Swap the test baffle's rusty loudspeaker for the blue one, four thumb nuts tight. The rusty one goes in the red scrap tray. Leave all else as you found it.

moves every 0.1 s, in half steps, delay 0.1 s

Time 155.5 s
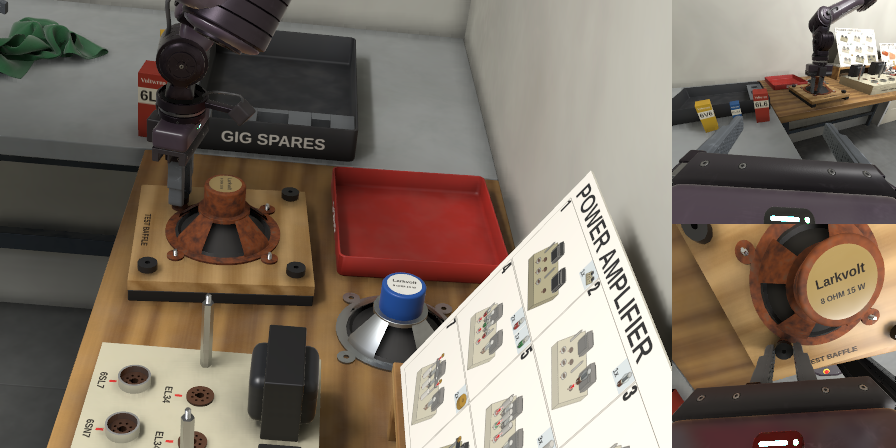C532 R465699572500600500503500400025e486597508 L378671645593515466465508407110e297592614

R499498497500386500500
R499498497501386498500
R499498497501386498500
R499498497498384499500
R499498497498386499500e502464534
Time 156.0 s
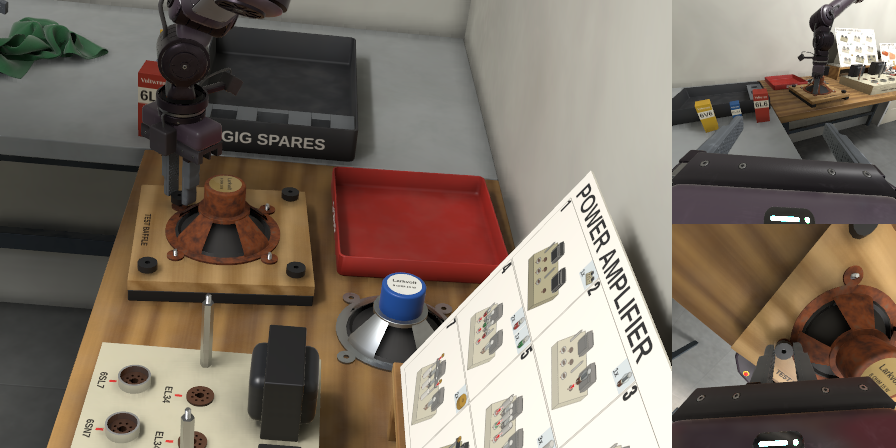C532 R464699572500600500590500457025e488590513 L378671645593515466465508407110e297592614

R499498497500386500500
R499498497500384500500
R501498498501384498500
R501498498500386500500
R500498496500394500500
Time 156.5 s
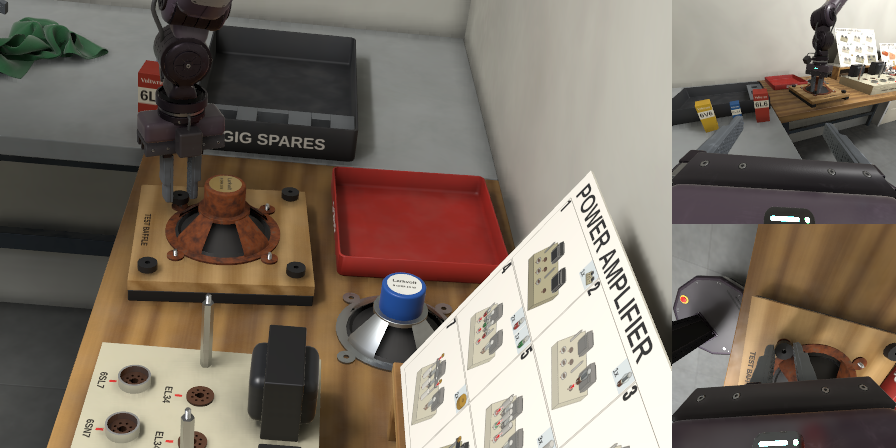C532 R464699572500600500580500560025e488580520 L378671645593515466465508407110e297592614

R502494497500436500500e500494504
R501492498500478500500
hold
R499496497
hold
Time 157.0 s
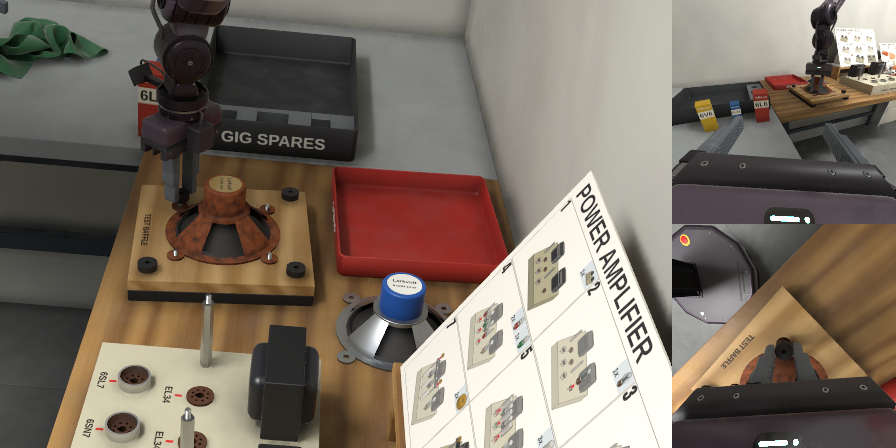C532 R465698572500600500559500581025e489579521 L378671645593515466465508407110e297592614

hold
R499494497
R494488501
R484488511
R471492524
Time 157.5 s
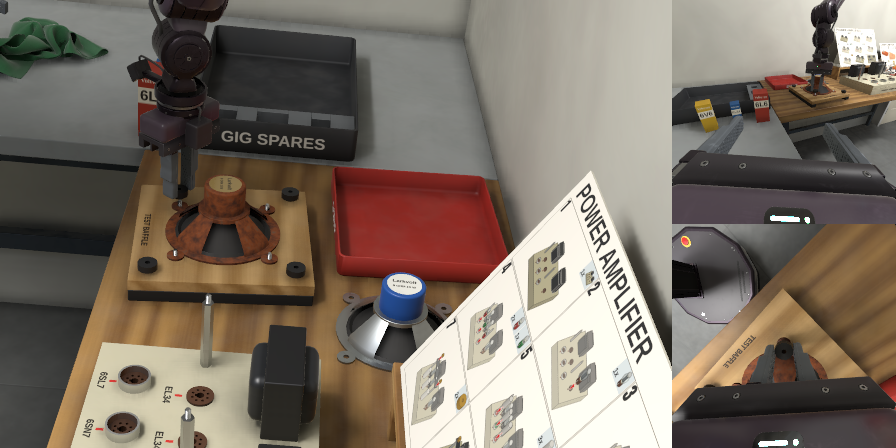C532 R463696573500600500559500580025e488579522 L378671645593515466465509407110e297592614

R462496530
R463502529
R477514518
R488522507
R497520498
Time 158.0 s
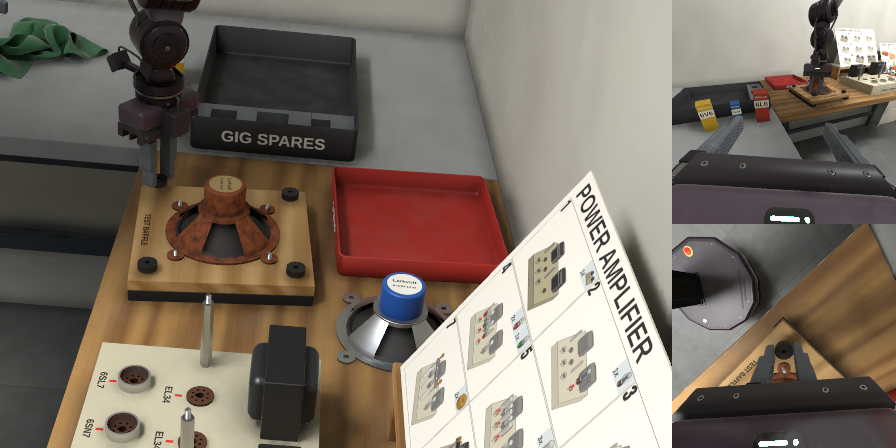C532 R455699580500600500559500580025e483582528 L378671645593515466465508407110e297592614

R502514497
hold
R499502497
hold
hold
R499500497500500500537
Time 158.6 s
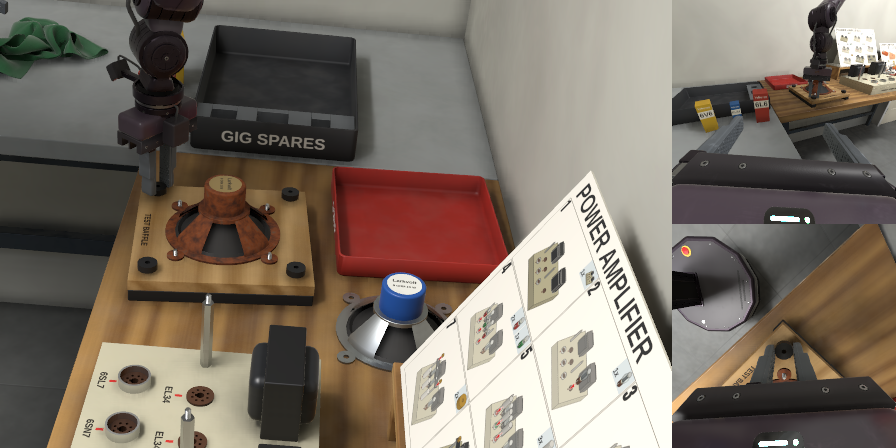C532 R455701580500600500559500580025e482583529 L378671645593515466465508407110e297592614

hold
hold
hold
hold
hold
hold
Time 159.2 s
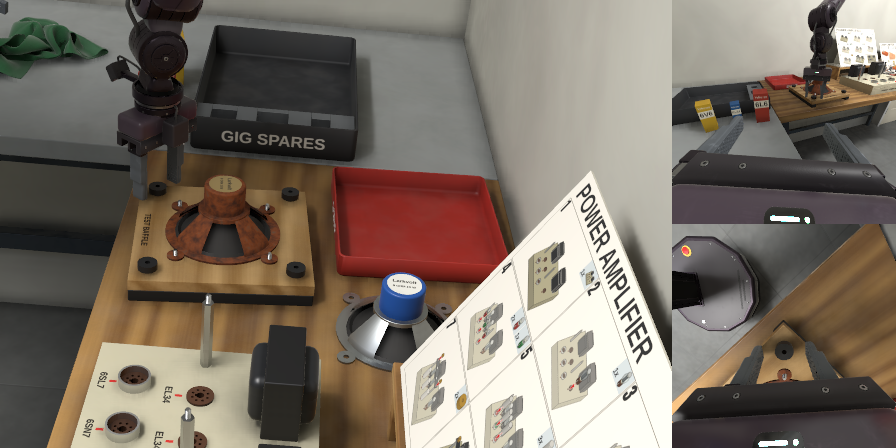C532 R455701580500600500559500580062e482583529 L378671645593515466465508407110e297592614

hold
R501492498500506500500
R501484498500516500500
R503468495504534498500
R505448492510554495500
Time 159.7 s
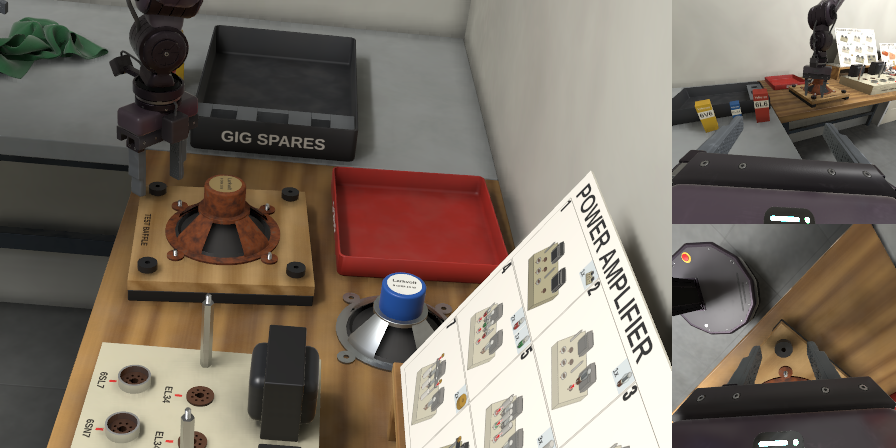C532 R456697580501600501570499572062e484582527 L378671645593515466465508407110e297592614

R513434487517568492500
R522428481526574488500
R533436471531574489500
R541452458533574493500
R549468446534574498500
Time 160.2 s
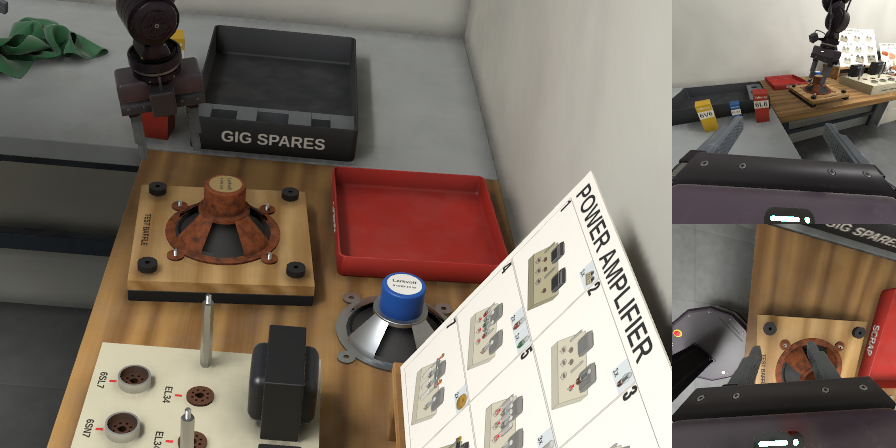C532 R463680573516597520598482509062e494578507 L378671645593515466465509407110e297592614

R553478439534574503500
R557484437535570505500
R554490437535566508500
R544492445531554508500
R531492463522536507500
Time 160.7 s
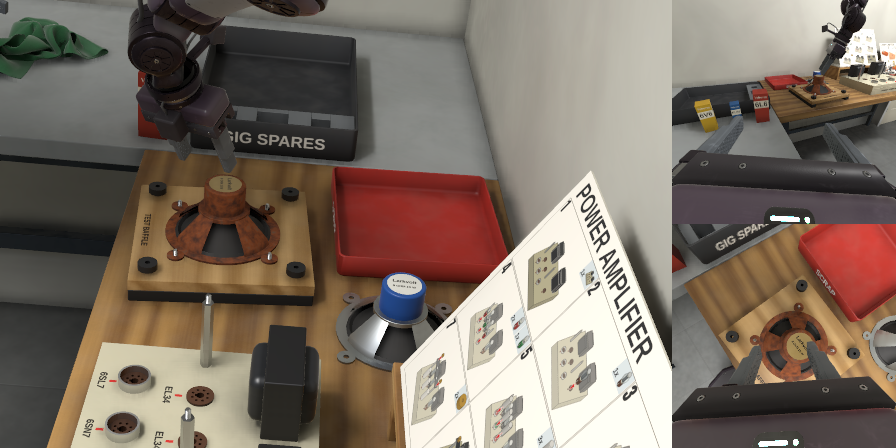C532 R477676558528589535583495445062e497577475 L378671644593515466465509407110e297592614

R517496480512520503500
R507500493504508500500
hold
hold
hold
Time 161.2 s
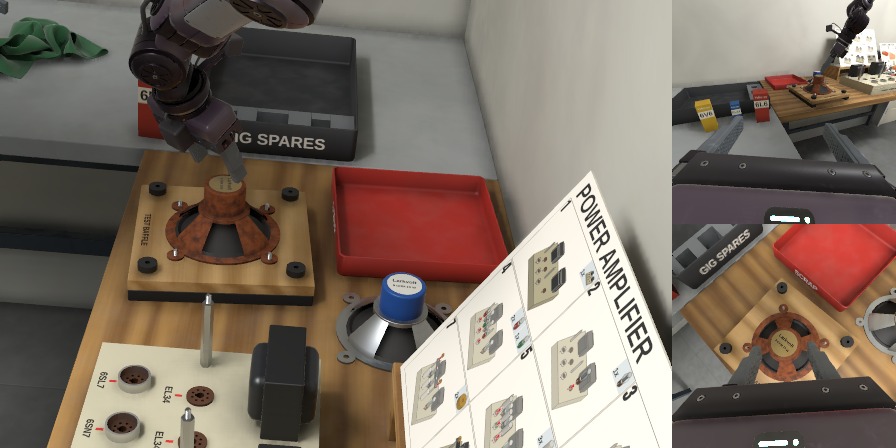C532 R480676555530588537578500437062e496576470 L378671645593515466465508407110e297592614

hold
hold
R498500496
hold
hold
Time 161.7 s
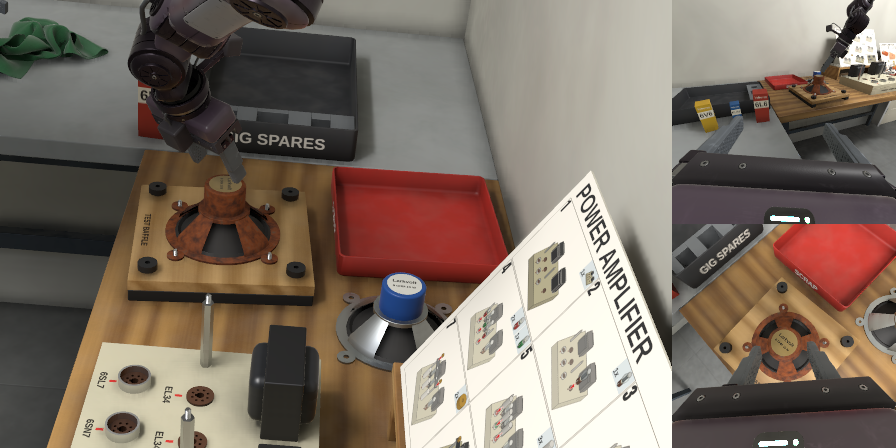C532 R479676555530588537578500437062e496577470 L378671645593515466465508407110e297592614

hold
R503510502500500500518
R507522507
R512534510502500501500
R515542514e502514527
R511544509e501516529
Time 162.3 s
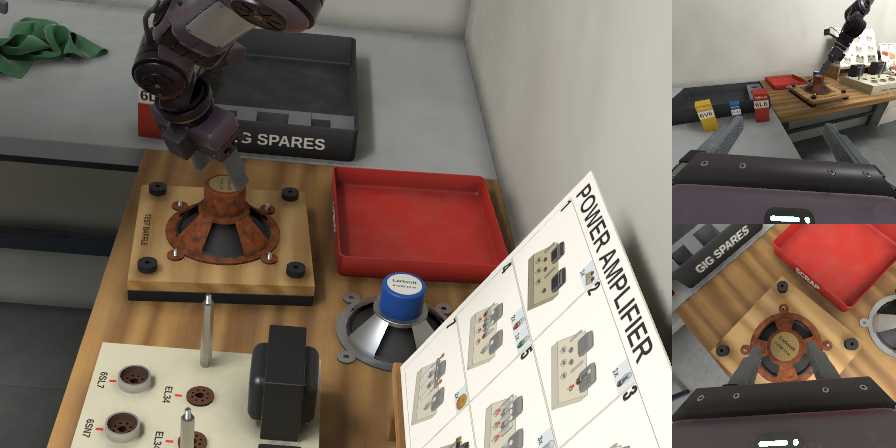C532 R481682557530588538578500437066e496579474 L378671645593515466465508407110e297592614

R505538503e499516523
R501530498
R501518498
R499508497
hold
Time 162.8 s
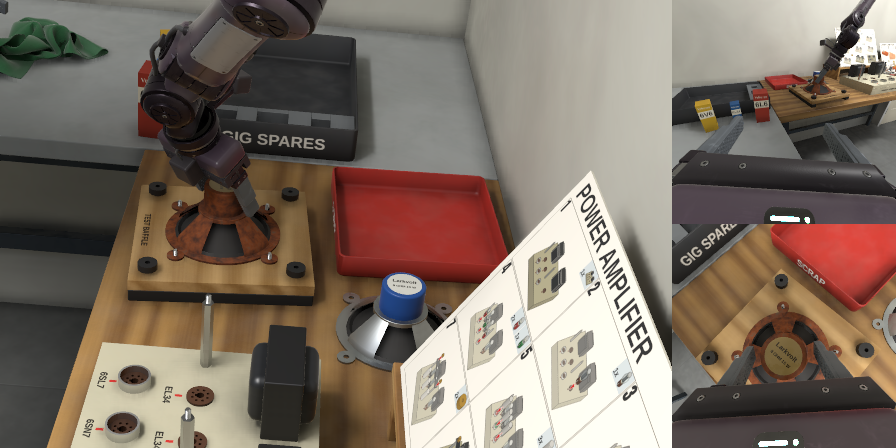C532 R482690559530588538578500437080e496582478 L378671645593515466465509407110e297592614

R499500497
hold
R499500497500500500460
R499500497500500500460
R499498497500500500460
hold
R501498498500500500465
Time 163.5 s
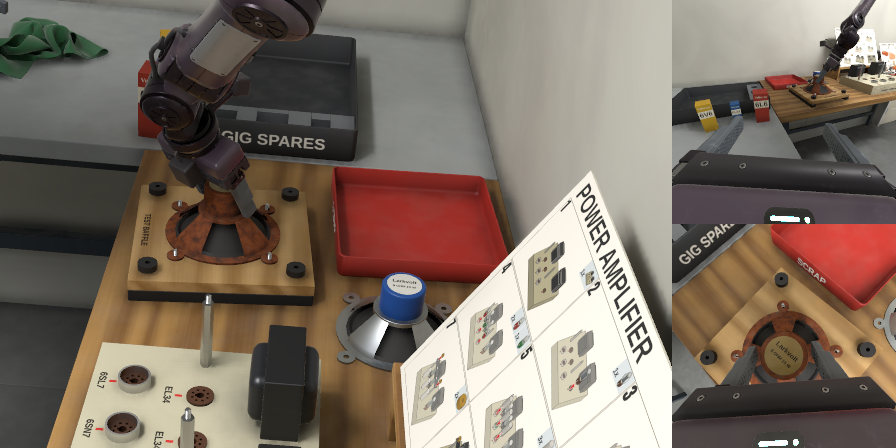C532 R482690559530588538578500437059e496582478 L378671645593515466465508407110e297592614

hold
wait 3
R499494497
R501486498
R501468498
R499456497
